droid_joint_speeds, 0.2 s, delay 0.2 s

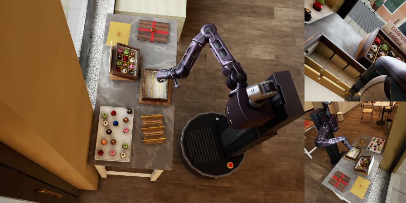R joints 89 82 -107 131 36 -69 84, 427 -321 890, 5 -4 -100, 93 -37 6, 0, tips 12 32 104, 14 44 106, 5 37 59, -8 34 51, -18 33 46. Torso joints 625. Base. Camera 760 400 2683, -14 -32 -94, -98 20 8

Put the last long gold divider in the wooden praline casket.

[-0.06, 0.02, -0.02, -0.03, -0.04, 0.12, 0.05, 1.00, 0.000, 0.000, 0.000, 0.000, 0.000, 0.000, 0.000, 0.000, 0.000, 0.000, 0.000, 0.000, 0.000, 0.000, 0.000, 0.000, 0.000, 0.000, 0.00]
